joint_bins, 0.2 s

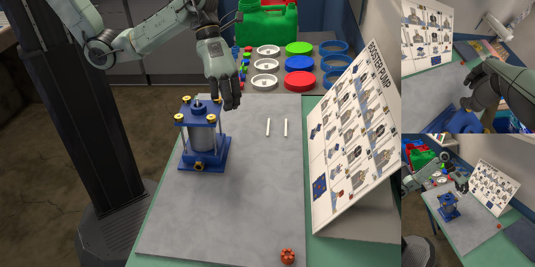R joints -48 16 102 -33 -99 54, 515 330 1055, -1 0 -100, 95 -30 -1, 34, tips 19 29 149, 31 83 150, 8 83 150, -13 49 79. Torso joints 825. Base. Camera 1186 -53 1548, -73 31 -61, 48 87 -13

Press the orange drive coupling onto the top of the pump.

147 137 120 142 145 98 76 128 128 128 128 128 128 128 128 128 128 128 128 128 128 128 128
